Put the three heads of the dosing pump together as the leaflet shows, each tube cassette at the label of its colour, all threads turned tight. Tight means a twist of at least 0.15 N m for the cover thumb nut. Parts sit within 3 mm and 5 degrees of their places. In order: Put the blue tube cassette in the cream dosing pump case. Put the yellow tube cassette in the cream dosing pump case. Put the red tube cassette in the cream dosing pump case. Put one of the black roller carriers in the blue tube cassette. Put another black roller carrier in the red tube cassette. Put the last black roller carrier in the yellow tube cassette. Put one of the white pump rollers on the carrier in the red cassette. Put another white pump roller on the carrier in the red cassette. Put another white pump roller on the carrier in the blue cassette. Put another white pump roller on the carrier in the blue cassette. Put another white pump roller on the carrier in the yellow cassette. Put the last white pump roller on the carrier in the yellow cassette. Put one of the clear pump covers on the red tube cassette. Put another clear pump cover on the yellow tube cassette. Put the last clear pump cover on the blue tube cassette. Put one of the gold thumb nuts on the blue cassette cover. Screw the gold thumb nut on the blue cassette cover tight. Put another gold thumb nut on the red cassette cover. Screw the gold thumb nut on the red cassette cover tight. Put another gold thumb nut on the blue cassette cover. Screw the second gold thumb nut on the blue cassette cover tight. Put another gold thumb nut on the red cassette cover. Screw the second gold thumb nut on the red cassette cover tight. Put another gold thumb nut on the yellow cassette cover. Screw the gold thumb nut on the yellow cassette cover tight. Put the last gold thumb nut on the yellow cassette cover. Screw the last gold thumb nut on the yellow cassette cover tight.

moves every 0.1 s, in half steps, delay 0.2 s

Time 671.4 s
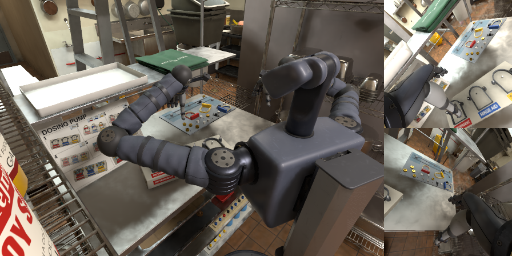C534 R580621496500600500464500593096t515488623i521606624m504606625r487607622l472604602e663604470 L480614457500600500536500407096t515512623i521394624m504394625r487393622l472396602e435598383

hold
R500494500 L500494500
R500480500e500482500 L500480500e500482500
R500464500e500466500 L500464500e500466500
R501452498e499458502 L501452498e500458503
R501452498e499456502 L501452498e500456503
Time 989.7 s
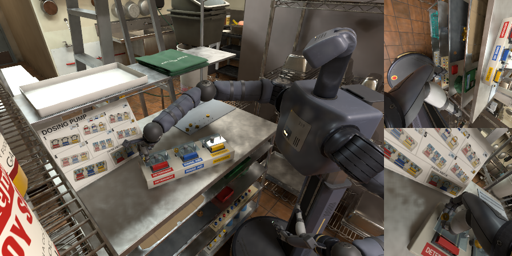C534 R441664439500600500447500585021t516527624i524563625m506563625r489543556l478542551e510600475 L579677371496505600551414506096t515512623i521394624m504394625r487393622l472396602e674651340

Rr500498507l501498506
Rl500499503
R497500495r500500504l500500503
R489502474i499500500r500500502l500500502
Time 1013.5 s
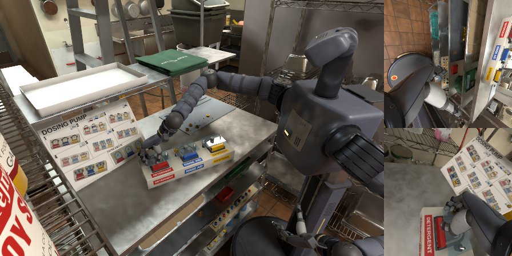C534 R449664432497599486402500521030t515525624i524569625m507572623r486565620l479539560e514598503 L580677371496505600551414506096t515512623i521394624m504394625r487393622l472396602e674651340

R481506495500536500500r504510503
R483506496500522500500
hold
hold
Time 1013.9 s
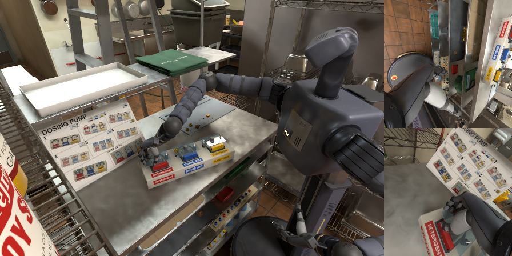C534 R447664431494599488409500541029t515525624i524569625m507570622r487566621l479539560e512597495 L580677371496505600551414506096t515512623i521394624m504394625r487393622l472396602e674651340

R483506499498514501500
R478506495498530501500
R475506494500538500500r504510502
R475506494497538499500
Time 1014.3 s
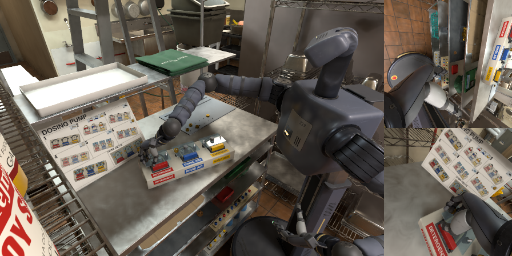C534 R446664431492599489417499556028t515525624i524569625m506568622r487567622l479539560e511598491 L580677371496505600551414506096t515512623i521394624m504394625r487393622l472396602e674651340

R474506495498536501500r504508502
R473508498498534501500e496502451
R477508497498520501500r504505502e498502471
Rr504503502
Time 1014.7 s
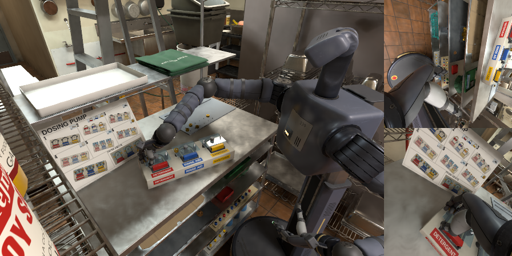C534 R444663430490599492436500577027t515525624i524569625m505567621r487569622l479539560e510599480 L580677371496505600551414506096t515512623i521394624m504394625r487393622l472396602e674651340

R484508501r504501501
Rr504499500
Rm500503498r503495499
Rm501509499r501492501
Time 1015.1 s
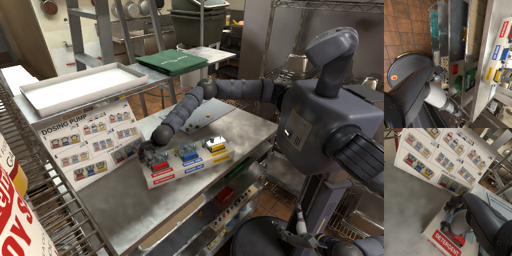C534 R444663430490599492437500577027t515525624i524569625m505566621r487568623l479539560e510600479 L580677371496505600551414506096t515512623i521394624m504394625r487393622l472396602e674651340

Rm501511502r501493501
Rm502514504r500496501
Rm502514504r500498500
Rm501514503r500497500
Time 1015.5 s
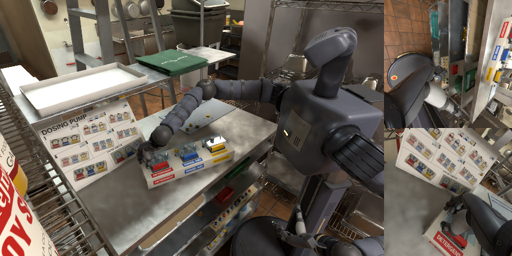C534 R442664429489599492436500576030t515525624i524569625m507573621r488558623l479539560e510600478 L579677371496505600551414506096t515512623i521394624m504394625r487393622l472396602e674651340

Rm499515503r501496500
Rm496514501
Rm497511499r500498500
Rm500508497r500498500
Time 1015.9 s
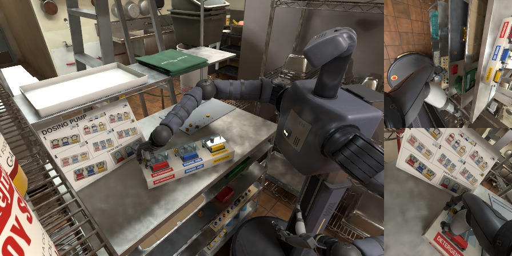C534 R442664430489599491435500576039t515525624i524569625m505590624r489554622l479539560e510600479 L579677371496505600551414506096t515512623i521394624m504394625r487393622l472396602e674651340

R499500498m502506497
Rm501503500
Rm499500503
R503500501500498500500
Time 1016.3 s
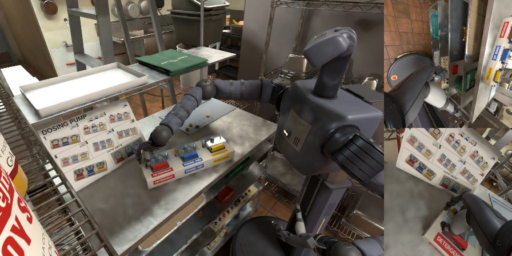C534 R442664430489599491435500576043t515525624i524569625m506598622r489552622l479539560e510600479 L579677371496505600551414506096t515512623i521394624m504394625r487393622l472396602e674651340

R507500503500484500500
R511500507500468500500m499499501
R512498509500462500500
R511498507500462500500
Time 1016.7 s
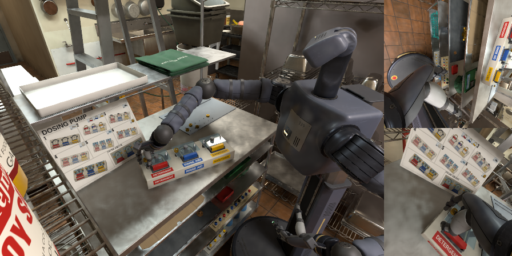C534 R443665431491599490424500565042t515525624i524569625m504596625r489552622l479539560e510599484 L579677371496505600551414506096t515512623i521394624m504394625r487393622l472396602e674651340

R510500505500462500500e508490544
R510502505500462500500e510488543
R510500505500460500500
R510498508500460500500
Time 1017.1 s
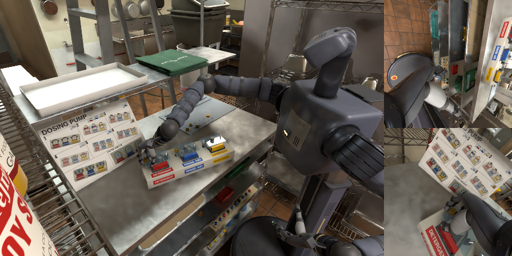C534 R446665432494599488410500544042t515525624i524569625m504596625r489552622l479539560e512597494 L579677371496505600551414506096t515512623i521394624m504394625r487393622l472396602e674651340

R508500509497462499500
R508500509497462499500
R508500509500462500500
R508500509500462500500
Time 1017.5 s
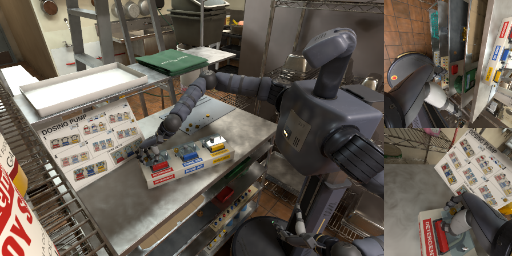C534 R448664433498599486401500515042t515525624i524569625m504596625r489552622l479539560e515598503 L579677371496505600551414506096t515512623i521394624m504394625r487393622l472396602e674651340

R505500509500462500500e513496529
R504500510500464500500
R502500508500478500500
hold
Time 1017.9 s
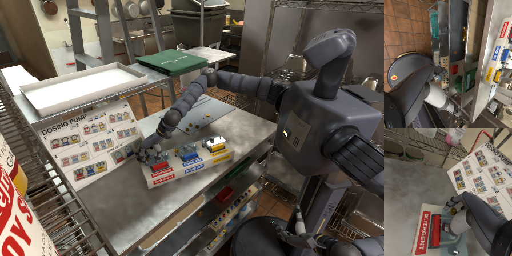C534 R449665435502599487401500486042t515525624i524569625m504596625r489552622l479539560e517598510 L579677371496505600551414506096t515512623i521394624m504394625r487393622l472396602e674652340

hold
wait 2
Rm500492500r500507500
Rm500487500
Rr500507500
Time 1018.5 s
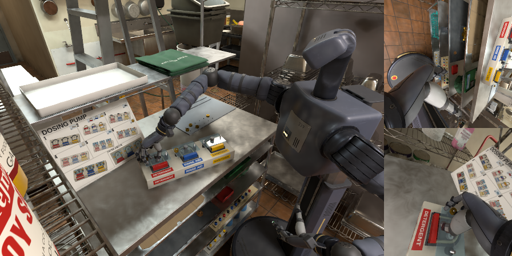C534 R449665436502599487401500483042t515525624i524569625m504596625r489552622l479539560e518598511 L579677371496505600551414506096t515512623i521394624m504394625r487393622l472396602e674652340

Rm500488500r499507499
Rm500487500
R502500499r499507499
Rm500489499r499508500
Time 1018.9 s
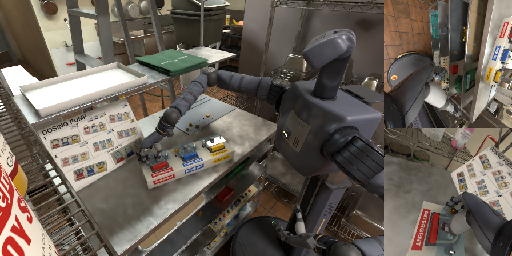C534 R449664436502599487401500483039t515525624i524569625m504589626r488556620l479539560e518598511 L579677371496505600551414506096t515512623i521394624m504394625r487393622l472396602e674652340

Rr499511502
Rr499514504
Rr499514504
Rr500514504
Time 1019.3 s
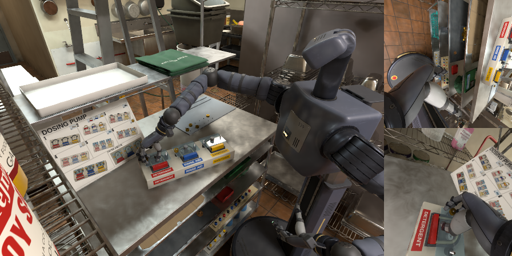C534 R449664435502599487401499484038t515525624i524569625m504588626r488560618l479539560e518598511 L579677371496505600551414506096t515512623i521394624m504394625r487393622l472396602e674652340

Rr500514504
R500502500499502498500r500514504
R497502495499516498500r500514504
R495504491500530500500r500514504
R493504488500536500500
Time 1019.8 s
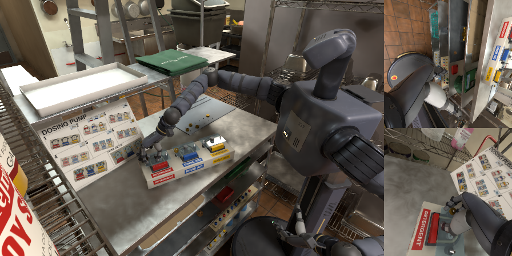C534 R449664435501599486401500489039t515525624i524569625m505589626r488561619l479539560e517597510 L579677371496505600551414506096t515512623i521394624m504394625r487393622l472396602e674652340

R493504488500538500500r500514503
R493504488500540500500r500514503
R490504487499540498500r500515503e487496459
R490504487497538499500
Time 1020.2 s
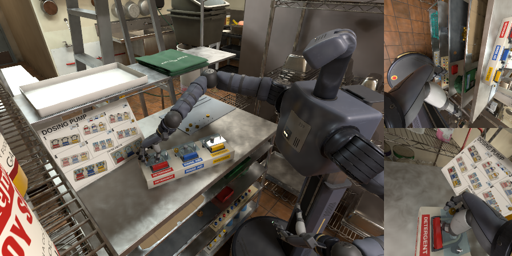C534 R448664434498599487401499514038t515525624i524569625m506588626r488562619l479539560e515598503 L579677371496505600551414506096t515512623i521394624m504394625r487393622l472396602e674652340

R489504490498536501500r502514503
R490504492500522500500r503513503
Rr504512503
Rr504511503
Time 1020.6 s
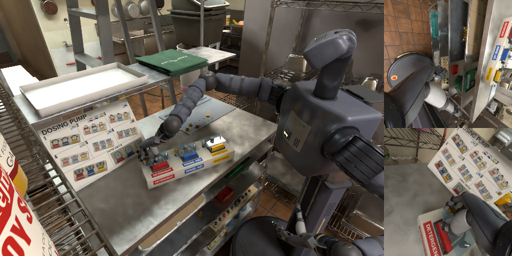C534 R446664432494599488409499541038t515525624i524569625m508587626r486565620l479539560e512598496 L580677371496505600551414506096t515512623i521394624m504394625r487393622l472396602e674652339

Rr504510503
R494504494498502501500r504509503
R490504492498516501500r504508503
R488504488497530499500
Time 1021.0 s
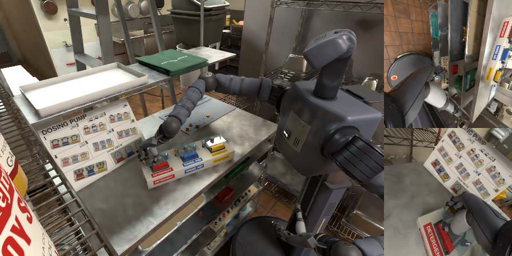C534 R446664432494599488409500542038t515525624i524569625m508587626r487564620l479539560e512598495 L580677371496505600551414506096t515512623i521394624m504394625r487393622l472396602e674652339

R485504488499536498500r504510503
R485504488500538500500r504511503
R484504489498538501500r504513503
R484504489498536501500r504514503
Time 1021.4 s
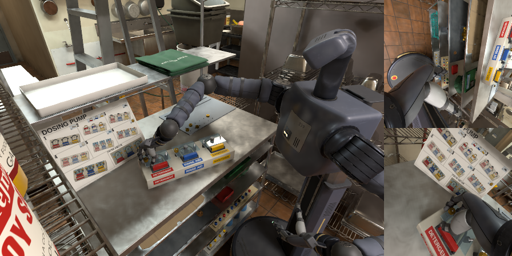C534 R444664432491599490423500564038t515525624i524569625m508587626r488564620l479539560e510599486 L580677371496505600551414506096t515512623i521394624m504394625r487393622l472396602e674652339

R488504491498522501500r504514503
hold
R491506496
Rr504510502
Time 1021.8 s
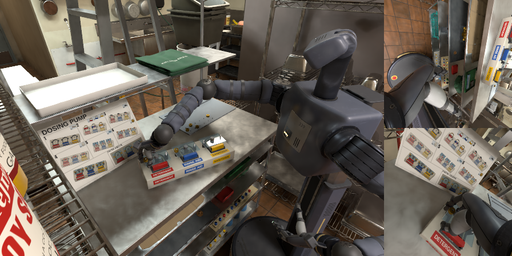C534 R443664431490599492436500577038t515525624i524569625m509588627r487567621l479539560e510601480 L580677371496505600551414506096t515512623i521394624m504394625r487393622l472396602e674652339

R491506496498502501500r504509502e499494491
R485506495498516501500r504508502
R482506494498530501500r504506502
R481506495498536501500r504505502
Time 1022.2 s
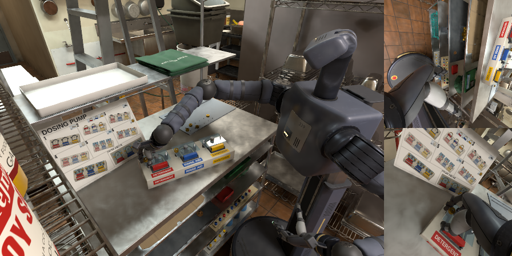C534 R443664431489599492440500580038t515525624i524569625m509587627r487566621l479539560e510600477 L580677371496505600551414506096t515512623i521394624m504394625r487393622l472396602e674652339

R480506494498534501500r504504502
R484506493498520501500
Rr504505502
R490506492r504505502
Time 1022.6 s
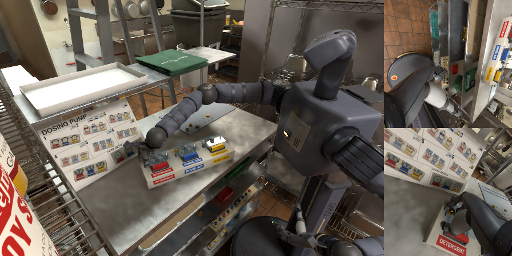C534 R441664432488599495461500592038t515525624i524569625m507587626r487566621l479539560e510603468 L580677371496505600551414506096t515512623i521394624m504394625r487393622l472396602e674652339

hold
Rm500502501r501494501
Rm501509501r500493501
Rm501515500
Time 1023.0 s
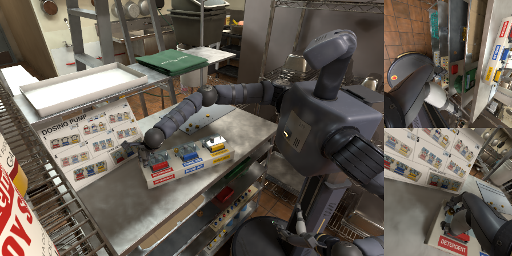C534 R441664432488599496461499592038t515525624i524569625m507587626r488565621l479539560e510603468 L580677371496505600551414506096t515512623i521394624m504394625r487393622l472396602e674652339

R491506494498500501500m501514499
Rm500506498r500498501
Rm500496499r500498501
Rm499493500r500497500
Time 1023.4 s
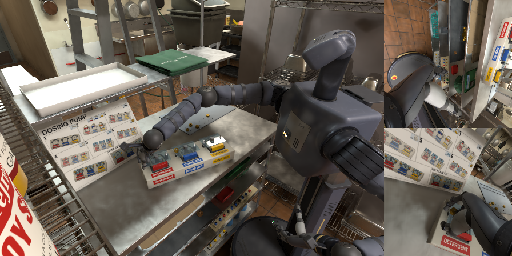C534 R440664430488599495461500592045t515525624i524569625m508602626r488557622l479539560e510603467 L579677371496505600551414506096t515512623i521394624m504394625r487393622l472396602e674652339

R499500503r500496500
hold
R499500498m500498501r501498500
Rm500498501r501498500
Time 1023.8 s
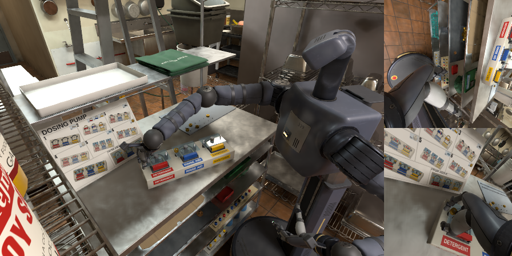C534 R439665431487599495461500592042t515525624i524569625m507596626r488553623l479539560e510603468 L579677371496505600551414506096t515512623i521394624m504394625r487393622l472396602e674652339

Rm500499500
Rr500499500
R500496500m500501499 Le499490503
R500482500
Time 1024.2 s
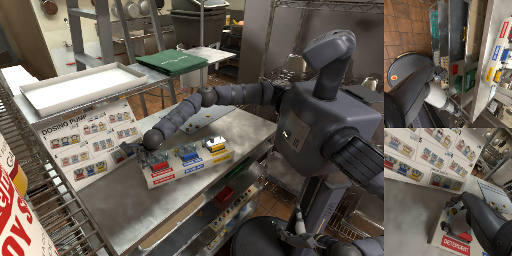C534 R439665430487599495461500592041t515525624i524569625m507594627r489551623l479539560e510603468 L579677371496505600551414506096t515512623i521394624m504394625r487393622l472396602e674652339

R501470502m499501500
R501478502m498501500
hold
Rm498501499
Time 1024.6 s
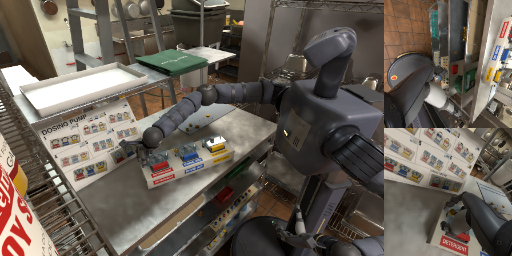C534 R439660430487599494461500592042t515525624i524569625m506595626r488551623l479539560e510600468 L579677371496505600551414506096t515512623i521394624m504394625r487393622l472396602e674651340

hold
R500498500i500501500m502497500r501490489
R500486500t500499500m502488500r502482463
R502476503r501492446
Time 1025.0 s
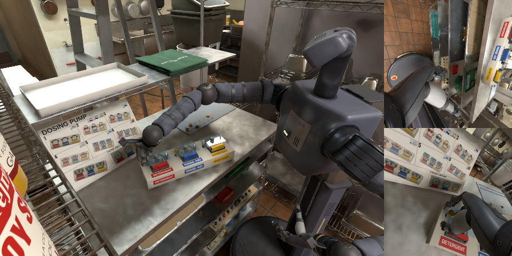C534 R439660430487599495461500592042t515525624i524569625m505596625r489548620l479539560e510600468 L579677371496505600551414506096t515512623i521394624m504394625r487393622l472396602e674651340

R512484523m500488500
R522498547m500488500
R533504573500498500500m500488500
R539506586501498497500t500501500i500498500m500499500e511482601
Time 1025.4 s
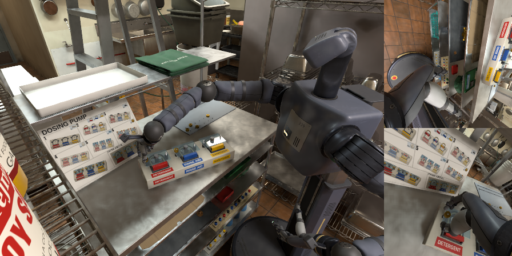C534 R442657435487599495461500592036t515524624i524570625m506580626r490540567l479539560e510598476 L579677371496505600551414506096t515512623i521394624m504394625r487393622l472396602e674651340

R542508592t501513497i499493498m500497498r500500498l500500498
R543510589502500496500t500501500i500499500m500498500r501500500l501500500
R543514589501498494500t501510498i499495499m500491498r500500498l501500499
R543518589501498494500t499493502i500504501m500499501r500500501l500500501
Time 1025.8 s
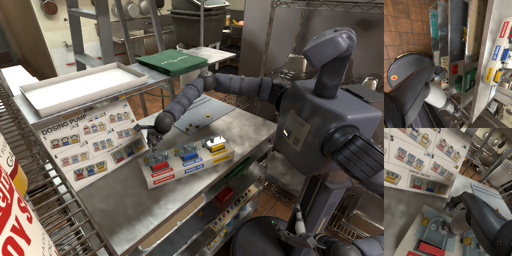C534 R451659455488599495460500592023t516531623i523565624m506574624r490540565l479539559e513596498 L579677371496505600551414506096t515512623i521394624m504394625r487393622l472396602e674651340

R543518589502500496500m500498500e535498580
R543520589502500496500m500500501
R542518587501500494500
R543518589501500494500
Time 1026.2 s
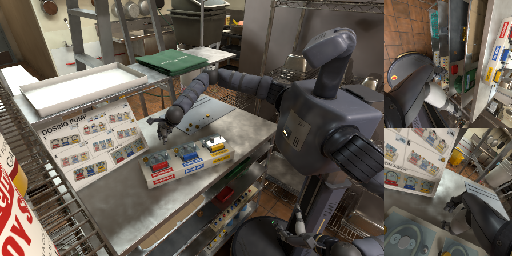C534 R460663474491600496459500591029t515525625i523569625m506570625r490540566l478539560e521596516 L579677371496505600551414506096t515512623i521394624m504394625r487393622l472396602e674651340

R541520590502498496500
R541520590502498496500e557504566
R543520589501500494500e558502560
R542518587502500496500
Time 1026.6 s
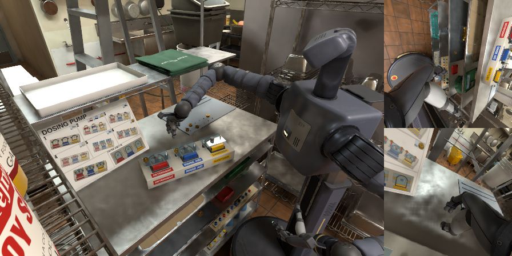C534 R470667494494600497458500591030t514524625i523569625m506570625r490540566l478539560e533598532 L579677371496505600551414506096t515512623i521394624m504394625r487393622l472396602e674652340

R542520587502500496500
R543520589502498496500
R543518589502498496500
R542518587502500496500
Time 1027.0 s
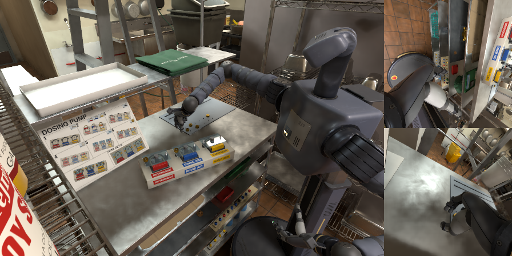C534 R480672516498600499457500590030t514524625i523569625m506569625r490540566l478539560e547600545 L579677371496505600551414506096t515512623i521394624m504394625r487393622l472396602e674651340

R542518587502500496500
R540518584
R533514569
R524510551
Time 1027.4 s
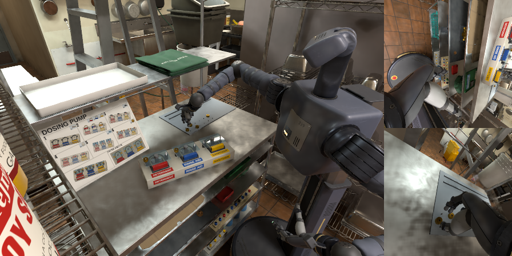C534 R489676535500600500457500590030t514524625i523569625m506570625r490540566l478539560e564603553 L579677371496505600551414506096t515512623i521394624m504394625r487393622l472396602e674651340

R514506527
hold
hold
hold
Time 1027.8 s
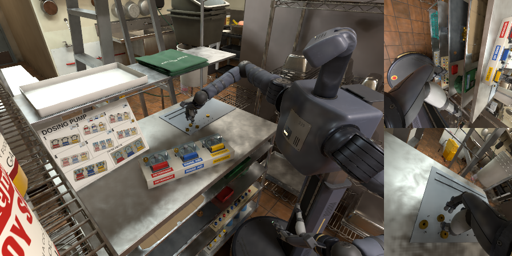C534 R492677540500600500457500590030t514524625i523569625m506570625r490540566l478539560e570604555 L579677371496505600551414506096t515512623i521394624m504394625r487393622l472396602e674651340

hold
hold
hold
R498512501499498498500
R498524501
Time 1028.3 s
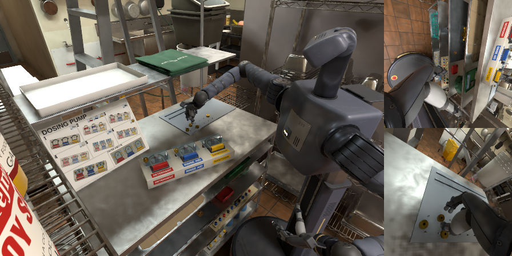C534 R492677539500600500457500590030t514524625i523569625m506569625r490540566l478539560e570604555 L579677371496505600551414506096t515512623i521394624m504394625r487393622l472396602e674651340

R500526500
R500522500
R502518499
R500512500
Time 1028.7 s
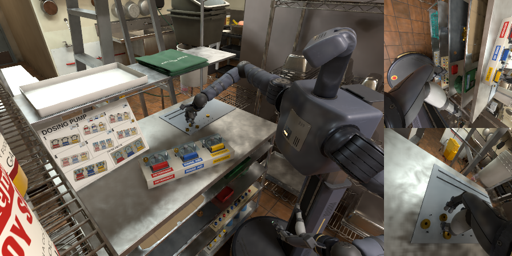C534 R492683540500600500456501590030t514524625i523569625m506569625r490540566l478539560e568604554 L579677371496505600551414506096t515512623i521394624m504394625r487393622l472396602e674651340

R500506500
hold
hold
hold
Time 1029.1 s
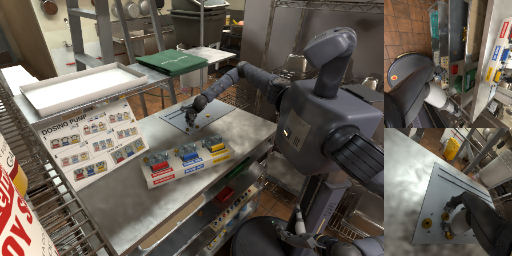C534 R492684540500600500456501590030t514524625i523569625m506569625r490540566l478539560e568604554 L579677371496505600551414506096t515512623i521394624m504394625r487393622l472396602e674651340

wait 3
Rt501507500i500495500m500495500
hold
Rt500507500i500495500m500495500
Rt500505500i500495500m500495500
Rt500505500i500495500m500495500
Rt500500499i500494500m500499500
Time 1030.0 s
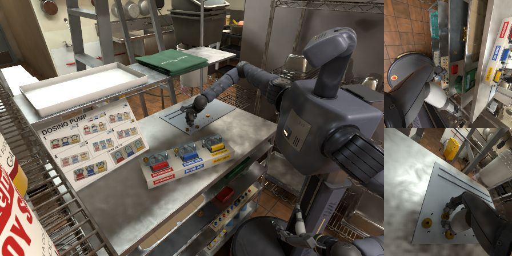C534 R492684540500600500456501590018t515531625i523564625m506564625r490540566l478539560e568604554 L579677371496505600551414506096t515512623i521394624m504394625r487393622l472396602e674651340

Rt500505498i500498499m500498499
Rt501511496i499497498m500496498r500500498l501500498
Rt501515496i499496498m500495498r500500497
Rt501511497m500496498r500500497l501500497
